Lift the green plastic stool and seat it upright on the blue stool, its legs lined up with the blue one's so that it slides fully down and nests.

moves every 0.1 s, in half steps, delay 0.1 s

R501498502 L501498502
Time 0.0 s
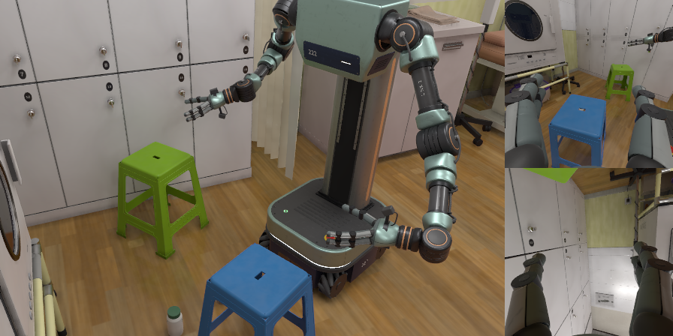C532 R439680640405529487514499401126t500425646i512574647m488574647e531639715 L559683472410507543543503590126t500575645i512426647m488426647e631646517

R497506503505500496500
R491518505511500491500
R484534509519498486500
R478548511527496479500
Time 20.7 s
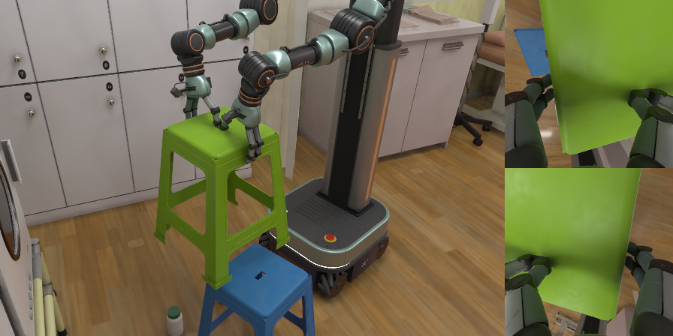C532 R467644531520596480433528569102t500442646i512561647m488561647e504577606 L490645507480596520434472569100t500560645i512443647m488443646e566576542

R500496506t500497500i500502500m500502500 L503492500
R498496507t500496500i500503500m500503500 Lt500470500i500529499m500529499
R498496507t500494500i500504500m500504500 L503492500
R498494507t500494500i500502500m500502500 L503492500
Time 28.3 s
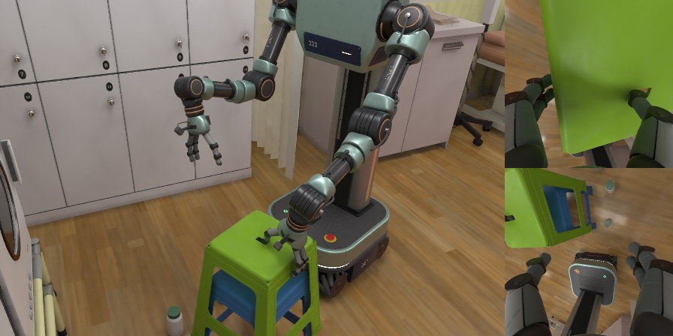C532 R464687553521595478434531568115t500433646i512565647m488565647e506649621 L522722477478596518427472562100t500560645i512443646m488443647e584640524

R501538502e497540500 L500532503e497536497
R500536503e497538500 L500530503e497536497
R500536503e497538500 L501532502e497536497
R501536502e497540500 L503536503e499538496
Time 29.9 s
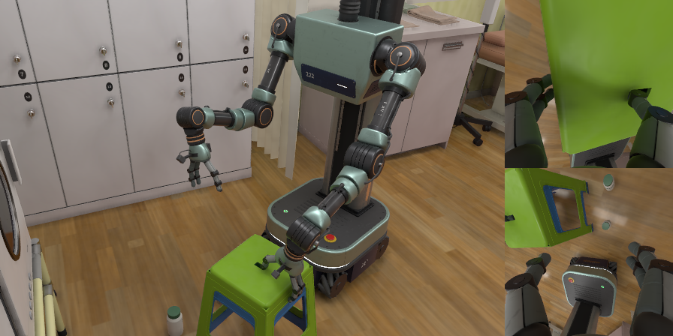C532 R464710553521595478434531568115t500433646i512565647m488565647e506674621 L522744477478596518427472562100t500560645i512443646m488443647e584666525

hold
L501500502
L501502502
L501500502
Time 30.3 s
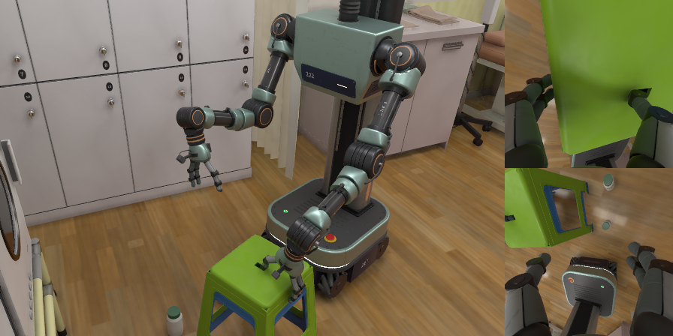C532 R464710553521595478433530568115t500433646i512565647m488565647e506674620 L522745477478596518427472562100t500560645i512443646m488443646e584666525

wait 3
Lt500479502i500522501m500521501
L503500500t500493501i500507501m500507501
L504500499t500501500i500499500m500499500
L506500498t500502500i500498500m500498500
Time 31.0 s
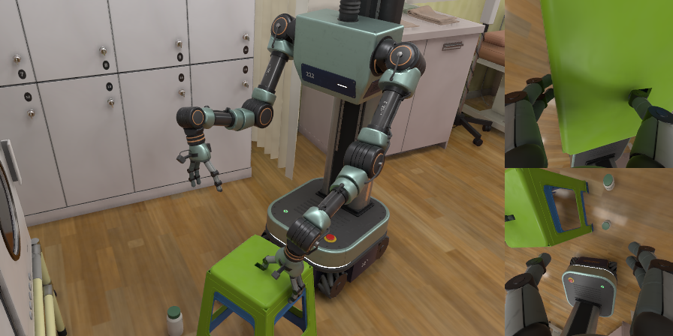C532 R464710553521595478433530568115t500433646i512565647m488565647e506674620 L522745477478596518427472562103t500562645i512442647m488442647e584665524

L506498498t500502500i500496500m500496500
L506498498t500502500i500495500m500495500
L504496499t500510500i500489500m500489500
L504492499t500510501i500488500m500488500
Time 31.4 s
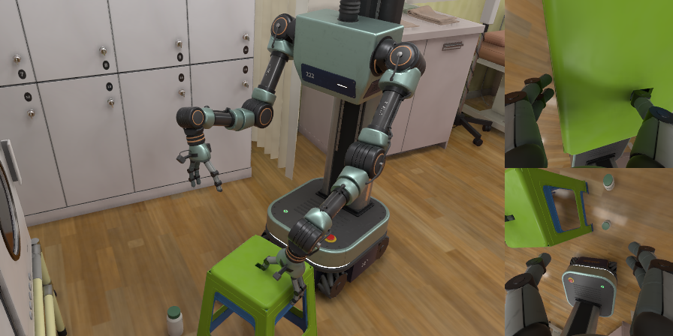C532 R464710553521595478433530568115t500433646i512565647m488565647e506674620 L523745476478596518427471562115t500567645i512435647m488435647e585665524

L504486499i500491500m500491500
L504478499500500500500t500505500i500496500m500496500
L506464498t500502500
L507448496t500501500
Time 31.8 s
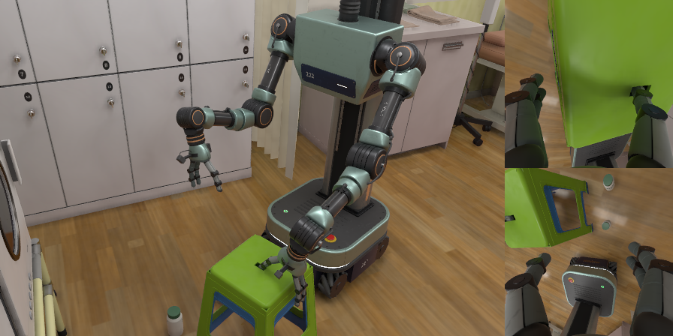C532 R464710553521595478433530568115t500433646i512565647m488565647e506674620 L524741475478596518427472562126t500576646i512426646m488426646e587667525

L510434494t500499500
L512424492
L513418491
L513422494
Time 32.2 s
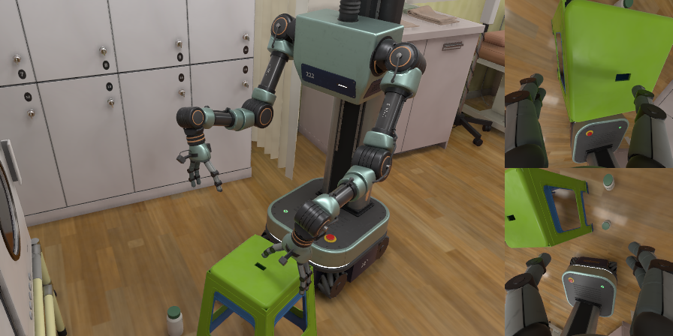C532 R464710553521595478433530568115t500433646i512565647m488565647e506674620 L526725473478596518427472562126t500575646i512426647m488426646e591668524

L516430497
L520444501
L521460506
L517474507
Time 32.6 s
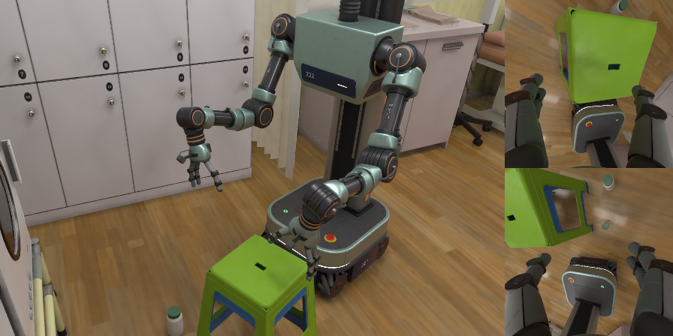C532 R464710553521595478433530568115t500433646i512565647m488565647e506674620 L530713473478596518427471562126t500575646i512426647m488426646e595668523

L510486505
L503494503
hold
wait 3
L500500500
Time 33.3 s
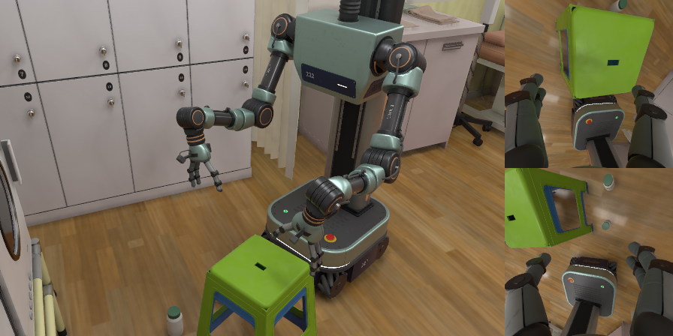C532 R464710553521595478433530568115t500433646i512565647m488565647e506674620 L531711474478596518427471562126t500575646i512426647m488426646e596669523

L500502500
hold
hold
hold
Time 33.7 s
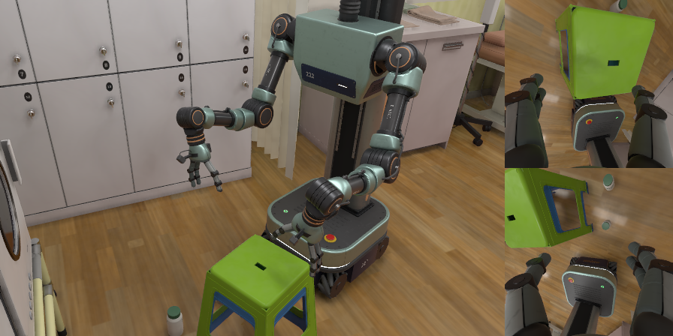C532 R464710553521595478433530568115t500433646i512565647m488565647e506674620 L531712474478596518427471562126t500575646i512426647m488426646e596669523

hold
hold
hold
hold
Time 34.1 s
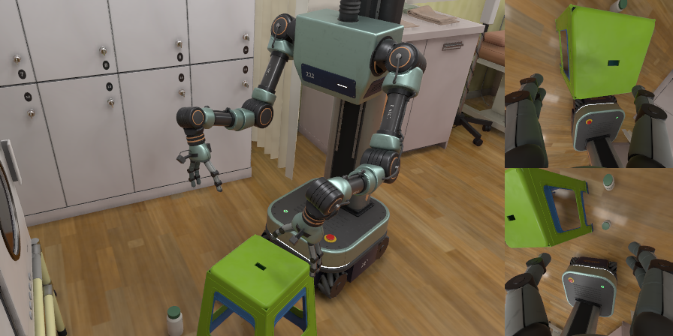C532 R464710553521595478433530568115t500433646i512565647m488565647e506674620 L531712474478596518427471562126t500575646i512426647m488426646e596669523

hold
hold
hold
hold
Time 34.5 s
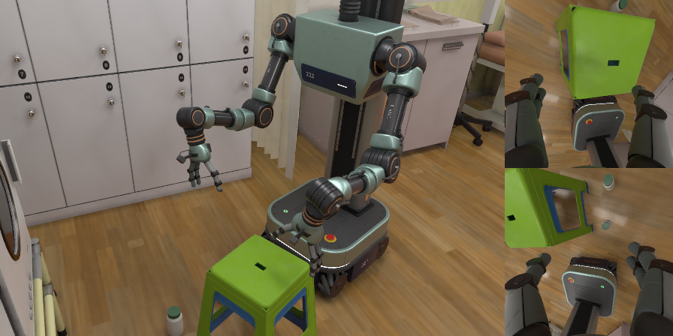C532 R464710553521595478433530568115t500433646i512565647m488565647e506674620 L531712474478596518427471562126t500575646i512426647m488426646e596669523

done
